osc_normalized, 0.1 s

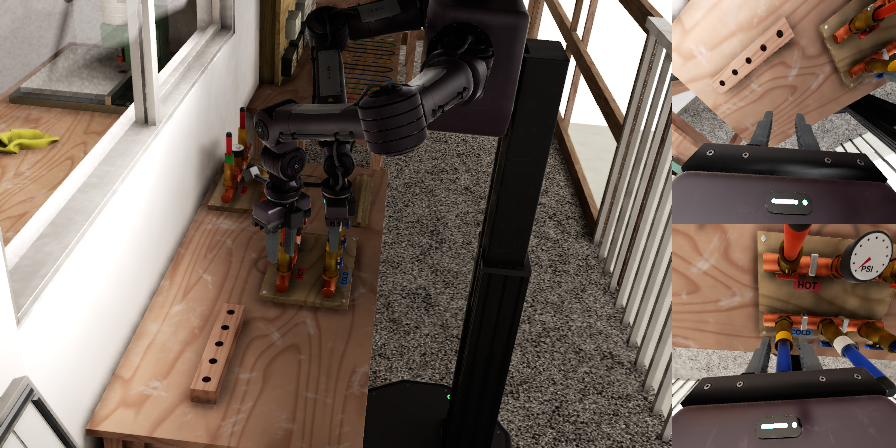R 294 88 149, 0 0 -100, 16 -99 0, 38. L 380 319 255, 0 0 -100, -64 -77 0, 32. Base. Camera 188 1592 1097, 6 -86 -51, -99 -10 6

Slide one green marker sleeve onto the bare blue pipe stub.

[-0.005, 0.000, 0.108, 0.000, 0.000, 0.000, 0.31, 0.000, 0.000, 0.000, 0.000, 0.000, 0.000, 0.42, 0.000, 0.000, 0.000]
